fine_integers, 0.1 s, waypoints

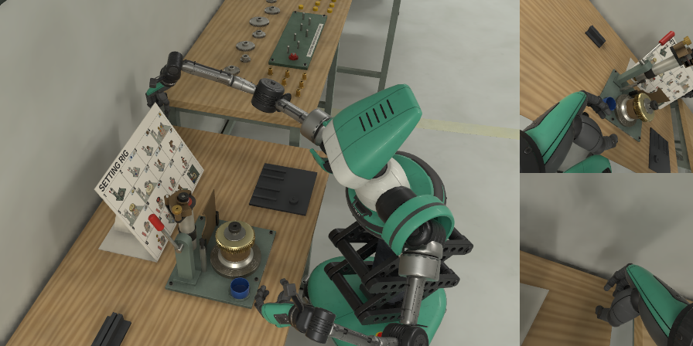R 586 -665 132, -7 19 -98, 56 -80 -19, 19, tips 15 23 124, 15 71 125, 6 43 75, -10 41 66, -21 39 60. L 562 187 144, -41 -86 -30, -84 22 50, 38, tips 15 -20 124, 23 -73 125, 6 -74 125, -10 -40 66, -21 -39 59. Base. Camera 972 948 1321, -32 -67 -67, -90 43 1
58557,-66484,13200,-28056,-8797,112,1943,1502,2261,12427,1502,7058,12504,632,4349,7464,-961,4055,6638,-2149,3899,5995,56188,18733,14386,14102,-12667,4000,3804,1472,-2004,12441,2322,-7266,12543,637,-7350,12497,-970,-4050,6588,-2142,-3895,5935,0,0,0

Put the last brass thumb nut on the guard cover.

58593,-66482,13120,-27976,-9003,109,1966,1551,2261,12492,1477,7084,12505,623,4351,7503,-963,4061,6665,-2124,3883,6040,56197,18721,14371,14084,-12600,3828,3721,1483,-2005,12442,2295,-7191,12532,627,-7267,12490,-971,-4049,6543,-2123,-3895,5937,-28,-59,9
